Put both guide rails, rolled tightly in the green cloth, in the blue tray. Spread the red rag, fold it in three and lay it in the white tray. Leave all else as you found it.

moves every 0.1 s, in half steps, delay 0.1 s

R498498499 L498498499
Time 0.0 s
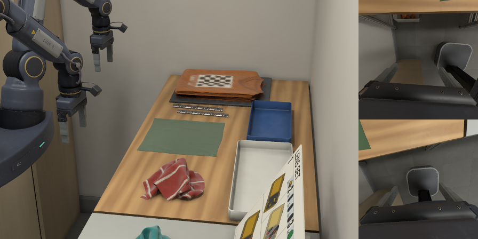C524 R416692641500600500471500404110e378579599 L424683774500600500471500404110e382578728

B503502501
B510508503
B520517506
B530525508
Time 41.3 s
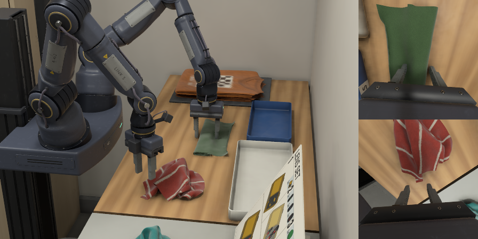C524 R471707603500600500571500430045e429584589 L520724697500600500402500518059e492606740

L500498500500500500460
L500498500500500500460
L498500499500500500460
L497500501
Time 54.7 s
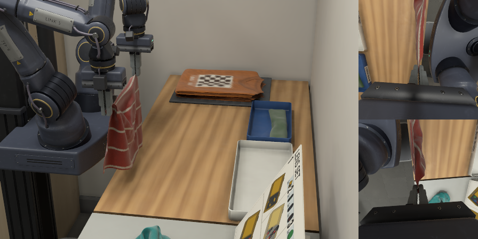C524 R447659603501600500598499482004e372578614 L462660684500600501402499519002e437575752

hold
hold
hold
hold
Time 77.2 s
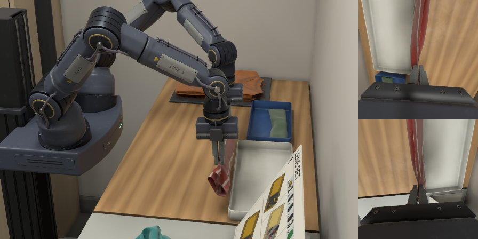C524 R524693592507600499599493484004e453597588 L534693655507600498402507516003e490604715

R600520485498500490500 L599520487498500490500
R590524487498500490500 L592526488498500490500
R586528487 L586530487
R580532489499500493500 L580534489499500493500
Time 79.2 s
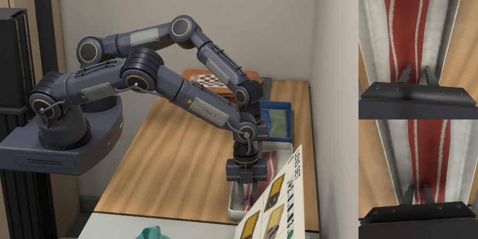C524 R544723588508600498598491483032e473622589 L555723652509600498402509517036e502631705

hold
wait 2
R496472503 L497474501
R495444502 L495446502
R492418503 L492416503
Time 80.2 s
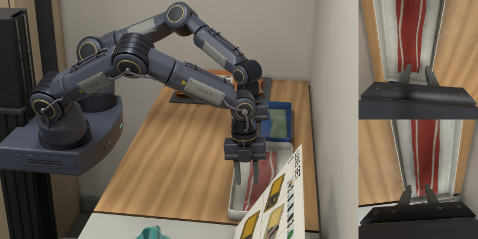C524 R542704589509600498598491483036e466611589 L553704652509600498402510517041e498618708

R412436518499500493504 L414436519499500493504
R404442517499500493500 L405442519499500493500
R406444517499500493503 L406444517498500495503
R419452517500500496500 L418452514498500495500
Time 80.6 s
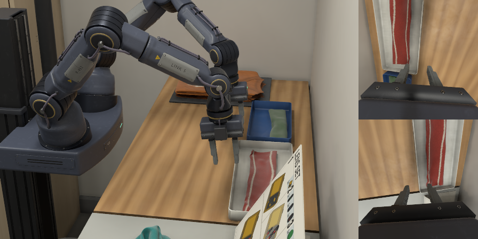C524 R526690592514599497598486484047e449594589 L536690655514599497402514516047e488600716

R434462513500500496500 L434460513500500496500
R463478507 L463478509
R486492502 L487492505
hold
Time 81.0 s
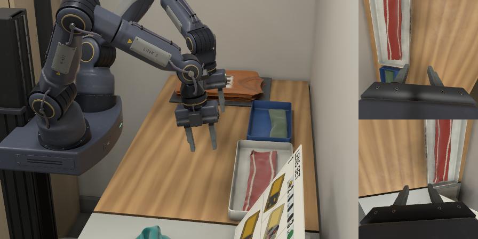C524 R513683594518598496597482484050e435585591 L524683658518598496403518516050e479590721

R499498502
hold
hold
hold
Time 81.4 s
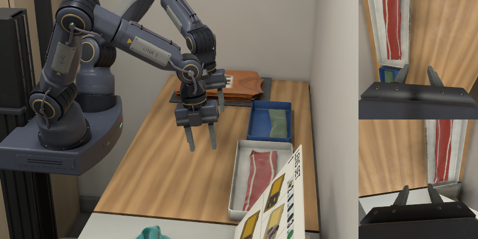C524 R513682595517598497597483484050e435585591 L523682658517598497403517516050e479591721

hold
hold
hold
hold
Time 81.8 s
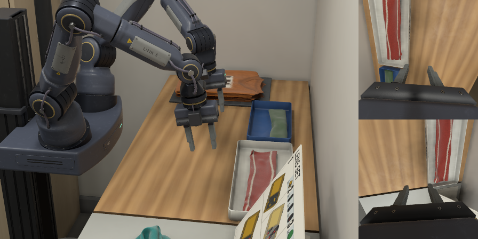C524 R513682595517598497597483484050e435585591 L523682658517598497403517516050e479591721

hold
hold
hold
hold
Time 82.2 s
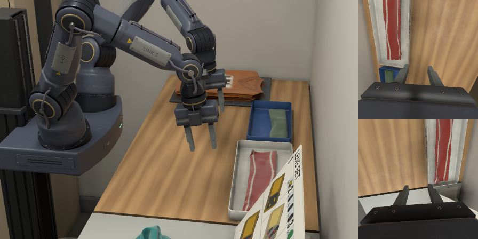C524 R513682595517598497597483484050e435585591 L523682658517598497403517516050e479591721

done
